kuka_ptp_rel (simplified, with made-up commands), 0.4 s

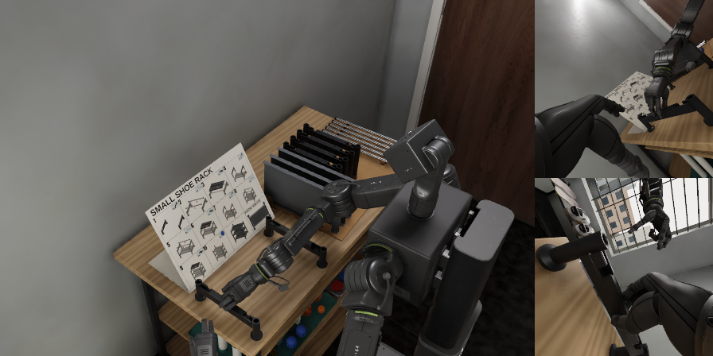R joints 63 -13 -93 75 23 -34 14, 435 325 62, 50 28 -82, -4 95 31, 17, tips 14 26 105, 18 54 105, 3 56 106, -8 34 55, -17 33 50. L joints 133 122 -129 91 142 -69 -85, 360 488 145, 44 -42 -79, -55 57 -61, 81, tips 12 10 103, 20 -89 104, 5 -89 105, -9 -34 55, -18 -33 50. Torso joints 688. Base. Camera -214 1020 1407, 44 -60 -67, -81 -59 0

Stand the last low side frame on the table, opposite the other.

R: PTP_REL {A1 -0.53, A2 -0.61, A3 0.09, A4 -0.79, A5 -0.66, A6 -0.29, A7 0.28}
R: GRIP(2.2)
L: PTP_REL {A1 0.08, A2 -0.04, A3 -0.10, A4 -0.20, A5 0.06, A6 -0.09, A7 -0.10}
